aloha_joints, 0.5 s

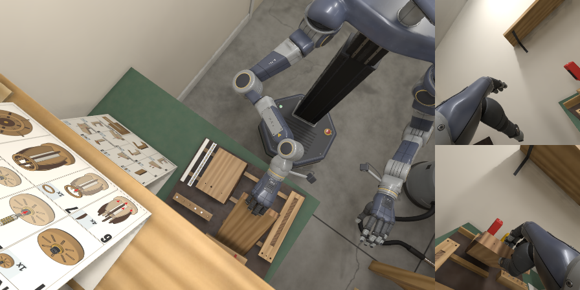R joints 22 67 -71 82 9 -63 59, 693 -74 1105, 49 0 -87, 87 0 49, 22, tips 16 23 124, 21 59 125, 5 60 124, -13 59 122, -27 58 109. L joints 77 28 -80 114 -5 -28 31, 579 250 1124, 82 0 -58, -58 0 -82, 96, tips 15 12 123, 21 -106 124, 4 -106 125, -13 -107 122, -28 -104 102. Torso joints 653. Base. Camera 781 -188 2103, -20 -12 -97, -51 86 0
[1.336, 0.480, -1.388, 1.987, -0.087, -0.493, 0.546, 1.00, 0.015, 0.012, 0.123, 0.021, -0.106, 0.124, 0.004, -0.106, 0.125, -0.013, -0.107, 0.122, -0.028, -0.104, 0.102, 0.381, 1.164, -1.232, 1.423, 0.154, -1.104, 1.034, 0.23, 0.016, 0.023, 0.124, 0.021, 0.059, 0.125, 0.005, 0.060, 0.124, -0.013, 0.059, 0.122, -0.027, 0.058, 0.109, 0.653, 0.000, 0.000, 0.000]

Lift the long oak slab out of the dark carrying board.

[1.330, 0.485, -1.383, 1.986, -0.085, -0.498, 0.549, 1.00, 0.015, 0.012, 0.123, 0.021, -0.106, 0.124, 0.004, -0.106, 0.125, -0.013, -0.107, 0.122, -0.028, -0.104, 0.102, 0.331, 1.236, -1.189, 1.313, 0.281, -1.107, 0.963, 0.08, 0.020, 0.067, 0.105, 0.020, 0.035, 0.114, 0.005, 0.051, 0.120, -0.012, 0.051, 0.119, -0.027, 0.056, 0.108, 0.652, 0.000, 0.000, 0.000]
